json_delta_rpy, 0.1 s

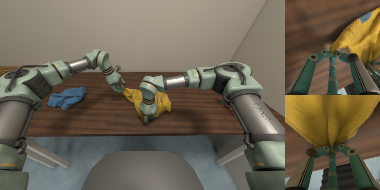R 451 -29 816, 0 1 -100, -76 -65 0, 3, tips 0 -10 146, 10 5 146, -6 4 148. L 635 151 895, 16 -27 -95, 15 -94 29, 1, tips 0 9 146, 7 -5 146, -7 -4 147. Base. Head 0 40. Camera 111 1 1292, 76 0 -65, 0 -100 0

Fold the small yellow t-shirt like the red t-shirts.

{"right": {"position": {"x": 0.5, "y": 0.3, "z": 0.0}, "grip": 0.31}, "left": {"grip": 0.30}}
